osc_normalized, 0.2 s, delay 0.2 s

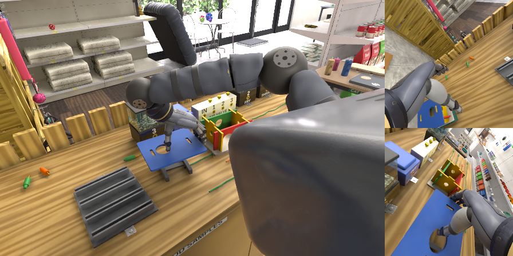R 565 -150 82, 0 0 -100, -10 -99 0, 86, tips 15 -1 125, 21 100 126, 4 100 125, -13 99 122, -28 97 106. L 580 340 250, 0 0 -100, -100 0 0, 96, tips 15 12 123, 21 -106 124, 4 -106 125, -13 -107 122, -28 -104 102. Camera 91 129 501, 69 -46 -56, -57 -82 -3

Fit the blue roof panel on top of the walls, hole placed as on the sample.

[0.043, -0.060, 0.061, -0.002, 0.000, 0.224, -0.48, 0.000, 0.000, 0.000, 0.000, 0.000, 0.000, 0.000, 0.000, 0.000, 0.000, 0.000, 0.000, 0.000, 0.000, 0.000, 0.000, 0.000, 0.000, 0.000, 0.000, 0.000, -1.00, 0.000, 0.000, 0.000, 0.000, 0.000, 0.000, 0.000, 0.000, 0.000, 0.000, 0.000, 0.000, 0.000, 0.000, 0.000]
